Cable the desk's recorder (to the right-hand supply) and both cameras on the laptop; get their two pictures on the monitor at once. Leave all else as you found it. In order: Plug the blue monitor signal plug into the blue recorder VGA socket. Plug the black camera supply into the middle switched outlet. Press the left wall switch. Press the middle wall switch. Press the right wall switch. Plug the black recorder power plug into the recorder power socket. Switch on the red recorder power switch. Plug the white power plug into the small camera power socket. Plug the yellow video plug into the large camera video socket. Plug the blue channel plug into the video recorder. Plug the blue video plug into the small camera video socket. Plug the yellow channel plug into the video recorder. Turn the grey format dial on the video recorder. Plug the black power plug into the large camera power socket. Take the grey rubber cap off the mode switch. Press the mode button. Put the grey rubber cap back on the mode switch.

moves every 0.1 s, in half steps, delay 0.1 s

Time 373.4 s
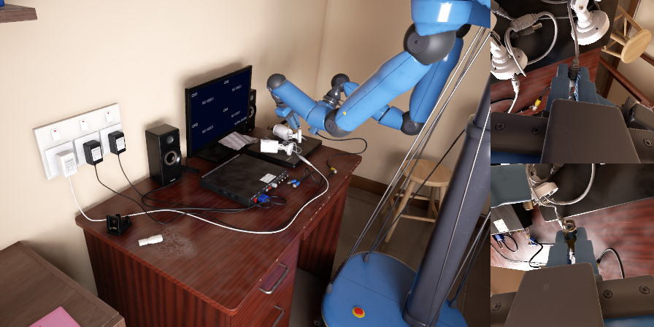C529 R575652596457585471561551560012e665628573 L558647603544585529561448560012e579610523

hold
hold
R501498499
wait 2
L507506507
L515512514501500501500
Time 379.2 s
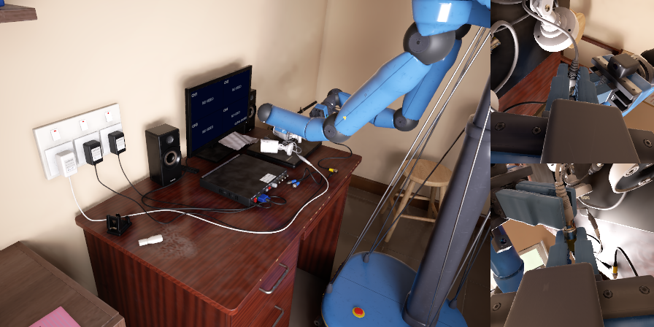C529 R570653598440546434531589534011e661627580 L564652608569547555534412532012e577612517

hold
hold
R504500496
R510500490
R508500491
hold
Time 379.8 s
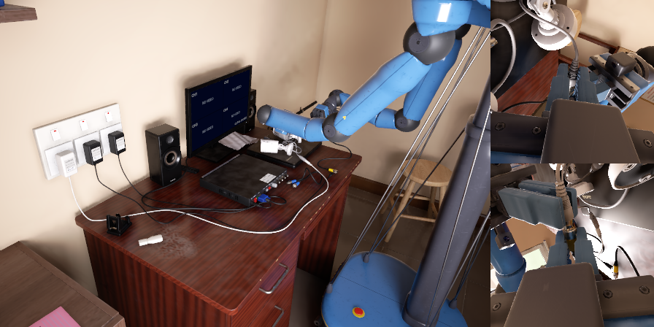C529 R570653598439546435532589533012e662627579 L565652608570545555533411531012e577612517

hold
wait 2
R503502494 L496500502
Re503492497 Le499488501
R504500496e503482497 Le497478503
Re503476497 Le496472504
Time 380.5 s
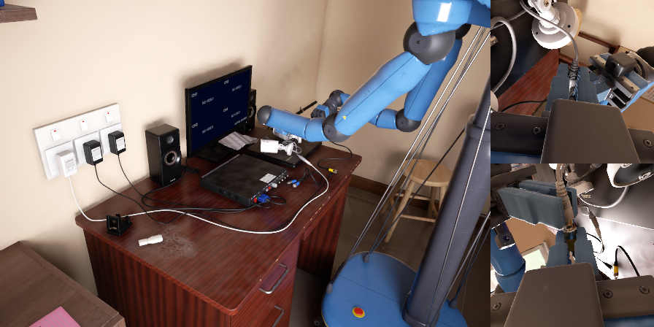C529 R570653598439546435532589533011e662627579 L565652608571545554533411531012e577612517

R504500496e503480497 Le496474504
Re503486497 L497498503
hold
hold
hold
